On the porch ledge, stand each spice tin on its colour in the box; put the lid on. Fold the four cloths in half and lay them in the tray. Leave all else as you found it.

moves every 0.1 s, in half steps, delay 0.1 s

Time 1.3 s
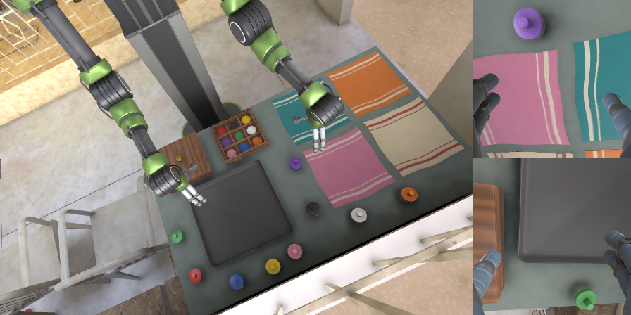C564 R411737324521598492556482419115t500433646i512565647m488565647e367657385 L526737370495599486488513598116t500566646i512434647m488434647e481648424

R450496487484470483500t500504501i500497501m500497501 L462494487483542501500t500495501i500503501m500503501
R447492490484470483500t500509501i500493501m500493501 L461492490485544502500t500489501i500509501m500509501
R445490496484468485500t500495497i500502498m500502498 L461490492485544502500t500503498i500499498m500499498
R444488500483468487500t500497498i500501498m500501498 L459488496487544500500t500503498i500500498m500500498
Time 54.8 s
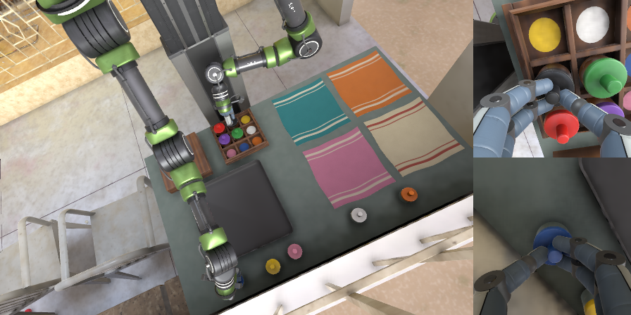C564 R448756243501600501513499599004t500488645i512509647m488510647e416677337 L442754406500600500512500401004t500515645i512492646m488495646e523693444

hold
hold
Lt500494498i500506497m500504498
Lt500499500i500501500m500501500
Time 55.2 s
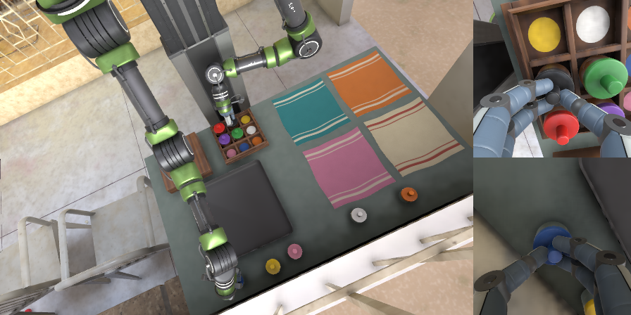C564 R448756243501600501513499599004t500488645i512509646m488510647e416677337 L442754406500600500512500401004t500515645i512492646m488495646e523693444

Lt500501500i500499500m500499500
Lt500502500i500497500m500497500
L499502502t500503500i500496500m500496500
Lt500507500i500489500m500488500
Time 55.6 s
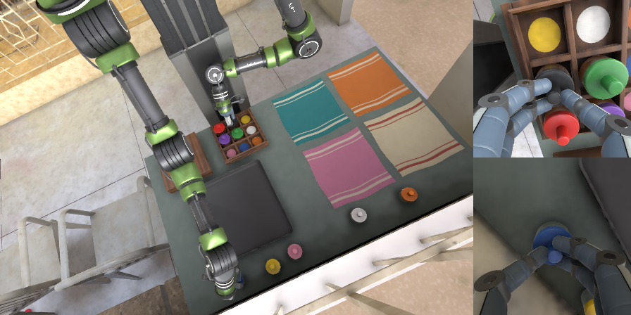C564 R448756243501600501513499599004t500488645i512509646m488510647e416677337 L442754406500600500512500401009t500518645i512490646m488494646e523693444

Lt500511500i500487500m500482500
Lt500507500m500486500
Lt500501500
hold
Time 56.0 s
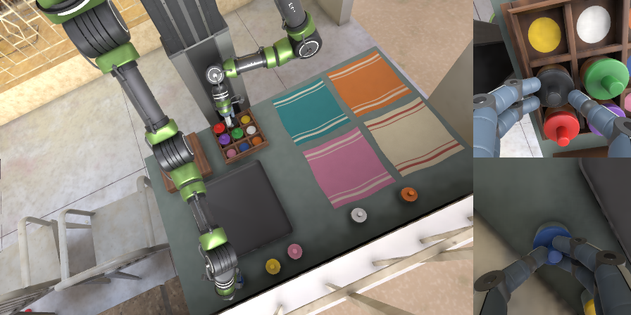C564 R448756243501600501513499599004t500488645i512509646m488510647e416677337 L442754406501600500512500401032t500527645i512478646m488478646e523693444

L499496502
L499488502
L499476502
L499464502
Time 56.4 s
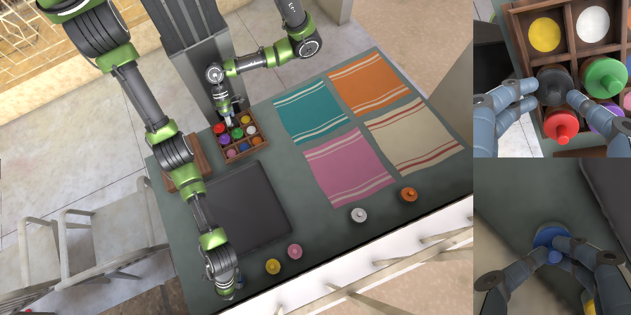C564 R448756243501600501513499599004t500488645i512509646m488510647e416677337 L442753406500600500512500401031t500525645i512477646m488477646e523693444

L502454501
L502446499
L507444492500498500500
L513448479500492500500
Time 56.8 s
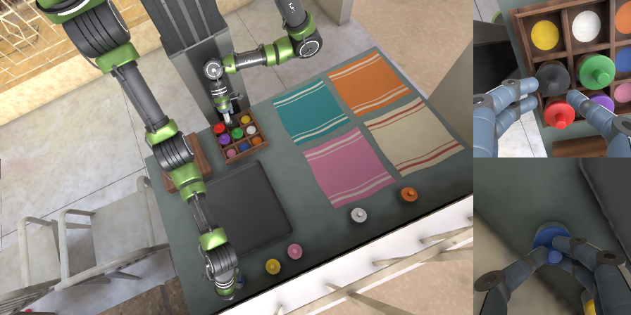C564 R448756243501600501513499599004t500488645i512509646m488510647e416677337 L443746406500600500512500401031t500525645i512477646m488477646e524693444

L524458461500484500500
L537472440500476500500
L547484420500468500500
L556494404500464500500
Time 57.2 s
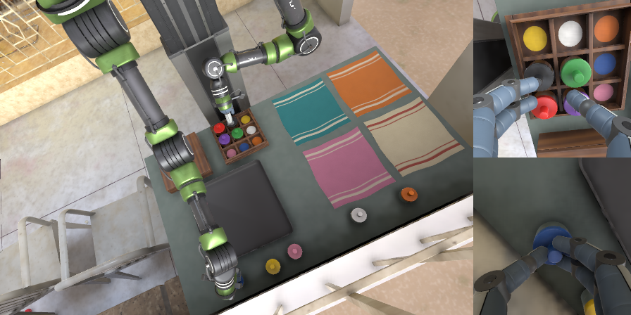C564 R448756243501600501513499599004t500488645i512509646m488510647e416677337 L447740399500600500521500402031t500525645i512477646m488477646e523693447

R499496502 L562500397498460499500
R499486502 L568502393499458498500
R499474502 L571502394499460498500
R499460502 L575502395499464498500
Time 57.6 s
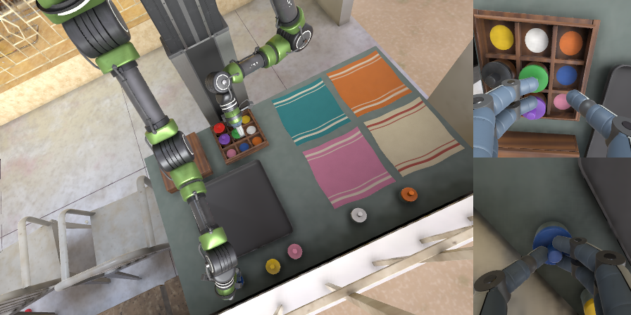C564 R448756243500600501513499599004t500488645i512509646m488510647e416677337 L456740383500600501541501409031t500525645i512477646m488477646e515694454

R501448504 L577502396498468499500
R501436504499500502500m500490496 L580502399498472499500
R503432511t500511496i500492497m500489496 L582502399498474499500
R506430523t500512495i500491496m500488495 L584502402496474499500
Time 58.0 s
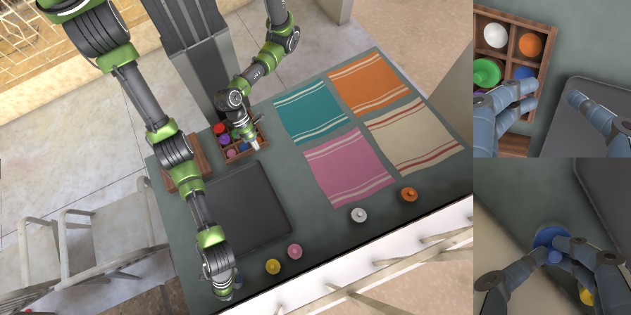C564 R448748243500600500513500599004t500488645i512509646m488510647e416679339 L468740366500600501556501417031t500525645i512477646m488477646e505696454

R510440543t500513495i500490496 L586502402497474497500
R517456570500498500500 L589502406499474498500
R522474592 L590500408499476498500
R527488611500498500500 L592500411498480499500
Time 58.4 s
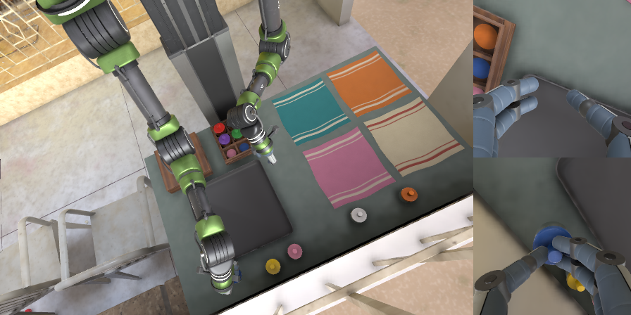C564 R450739250500600500513500599004t500489645i512509646m488510647e415682344 L482741351500600501567500426031t500525645i512477646m488477646e497698446

R531494620500498500500 L595500414498482499500
R530498624 L599502415498484499500
R527498625500498500500 L600502417499486498500
R525500626502496501500 L601502420499486498500
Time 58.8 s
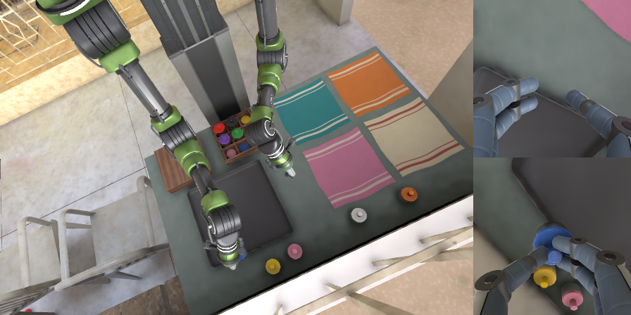C564 R454738268500600499512501599004t500489645i512509646m488510647e412690358 L497741337500600500575501433031t500525645i512477646m488477646e493698435

R523498626502494501500 L603500422499486498500
R520498627502494501500 L604500425498486499500
R518498629500494500500 L605500429498486499500
R514500627500494500500 L608500432498488499500
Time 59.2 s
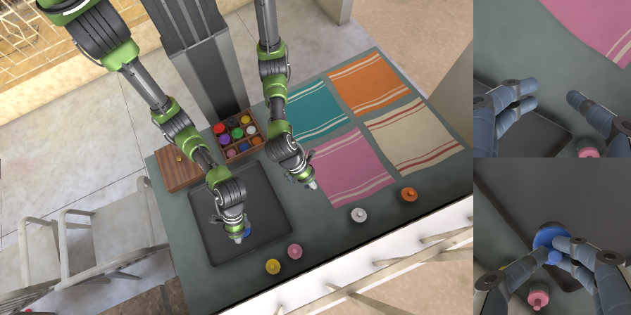C564 R458738288500600499509501600004t500489645i512509646m488510647e408695372 L513741324500600500579500439031t500525645i512477646m488477646e494697422

R512500629500494500500 L609500435499490498500
R508500628502494501500 L613500438499492498500
R506500627502492501500 L612500440501492498500
R503500628502490501500 L615500443500492500500
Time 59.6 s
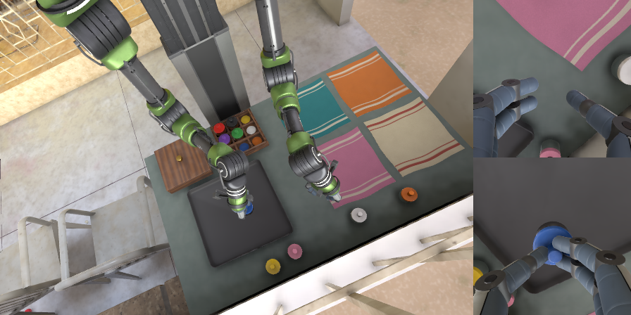C564 R460738308499600499506501600004t500489645i512509646m488510647e401698384 L530742313500600500583500444031t500525645i512477646m488477646e498694409

R501500628502488499500 L615498445498492499500
R499500629502488499500 L612498448498492499500
R495500628502486501500 L600504453
R493500629500486500500 L582514462499494498500
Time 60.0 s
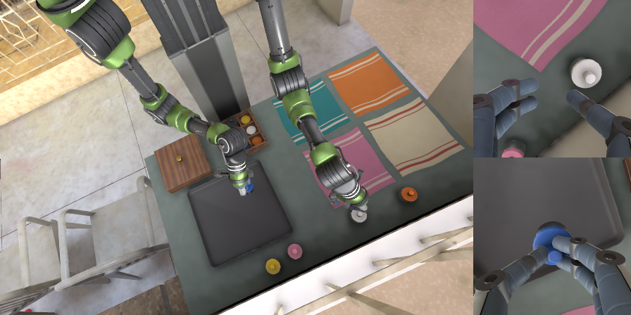C564 R461738328500600499499501600004t500489645i512509646m488510647e391698392 L548742304500600500585500447031t500525645i512477646m488477646e506689397

R489498628500486500500 L561528472
R487498628502482501500 L539540482
R485498627502480501500 L522546490
R483500626502478501500 L509548497
